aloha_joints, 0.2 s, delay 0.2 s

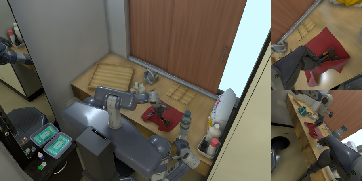R joints -52 -14 100 137 73 -111 -45, 288 -234 933, 15 14 -98, 71 67 21, 96, tips 15 -12 123, 21 106 124, 4 106 125, -13 107 122, -28 104 102. L joints 19 60 -73 89 38 -91 56, 504 30 867, -23 1 -97, -97 4 23, 0, tips 13 -44 125, 22 -51 126, 3 -51 126, -12 -47 122, -28 -49 109. Torso joints 550. Base. Camera -453 -498 2235, 55 43 -72, 60 -80 -1
[0.328, 1.040, -1.278, 1.550, 0.661, -1.584, 0.986, 0.00, 0.013, -0.044, 0.125, 0.022, -0.051, 0.126, 0.003, -0.051, 0.126, -0.012, -0.047, 0.122, -0.028, -0.049, 0.109, -0.914, -0.253, 1.753, 2.387, 1.270, -1.937, -0.780, 1.00, 0.015, -0.012, 0.123, 0.021, 0.106, 0.124, 0.004, 0.106, 0.125, -0.013, 0.107, 0.122, -0.028, 0.104, 0.102, 0.550, 0.000, 0.000, 0.000]

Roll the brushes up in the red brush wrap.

[0.276, 1.065, -1.229, 1.408, 0.752, -1.587, 0.910, 0.00, 0.019, -0.074, 0.111, 0.019, -0.032, 0.118, 0.004, -0.043, 0.121, -0.012, -0.047, 0.122, -0.028, -0.050, 0.109, -0.912, -0.252, 1.753, 2.388, 1.271, -1.939, -0.781, 1.00, 0.015, -0.012, 0.123, 0.021, 0.106, 0.124, 0.004, 0.106, 0.125, -0.013, 0.107, 0.122, -0.028, 0.104, 0.102, 0.550, 0.000, 0.000, 0.000]
